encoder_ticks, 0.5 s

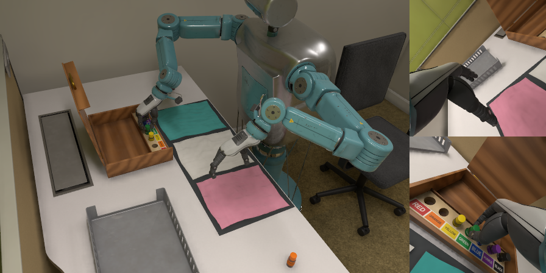R joints 103 28 -106 104 -133 69 -91, 573 -88 64, 0 1 -100, 100 1 0, 6, tips 15 33 124, 15 62 125, 7 45 62. L joints 29 86 -2 135 70 -77 46, 447 350 201, 0 0 -100, -100 0 0, 96, tips 15 12 123, 21 -106 124, 4 -106 125. Torso joints 199. Base. Camera 865 978 955, -35 -68 -65, -91 42 5
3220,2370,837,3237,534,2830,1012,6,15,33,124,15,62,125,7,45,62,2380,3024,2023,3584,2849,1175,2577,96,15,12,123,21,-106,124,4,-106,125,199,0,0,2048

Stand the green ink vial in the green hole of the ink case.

3206,2365,831,3226,519,2822,1017,0,16,46,120,17,49,121,7,45,62,2391,3017,2015,3582,2847,1168,2574,96,15,12,123,21,-106,124,4,-106,125,199,0,0,2048
